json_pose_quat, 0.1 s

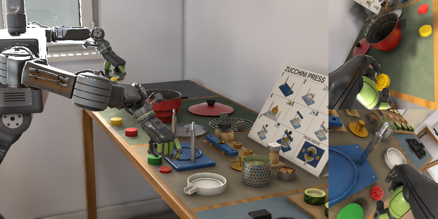R 469 -259 36, 0 1 -100, 70 -71 0, 30, tips 16 16 107, 16 78 107, 7 43 74, -10 40 66, -21 39 60. L 356 522 124, 0 0 -100, -78 62 0, 20, tips 17 -22 106, 17 -72 107, 6 -43 68, -10 -41 60, -22 -40 55. Base. Camera 262 -1741 611, 13 95 -27, 99 -14 -1
{"right": {"position": [0.469, -0.259, 0.036], "rotation": [0.003, -0.925, -0.380, -0.003], "gripper": 0.030, "thumb": [0.016, 0.016, 0.107], "index": [0.016, 0.078, 0.107], "middle": [0.007, 0.043, 0.074], "ring": [-0.010, 0.040, 0.066], "little": [-0.021, 0.039, 0.060]}, "left": {"position": [0.356, 0.522, 0.124], "rotation": [0.000, -0.434, 0.901, -0.001], "gripper": 0.020, "thumb": [0.017, -0.022, 0.106], "index": [0.017, -0.072, 0.107], "middle": [0.006, -0.043, 0.068], "ring": [-0.010, -0.041, 0.060], "little": [-0.022, -0.040, 0.055]}, "base": [0.000, 0.000, 0.000]}

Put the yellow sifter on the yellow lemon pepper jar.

{"right": {"position": [0.469, -0.259, 0.034], "thumb": [0.015, 0.015, 0.107]}, "left": {"position": [0.357, 0.522, 0.124], "gripper": 0.017, "thumb": [0.017, -0.024, 0.106], "index": [0.018, -0.069, 0.106], "little": [-0.021, -0.040, 0.055]}}
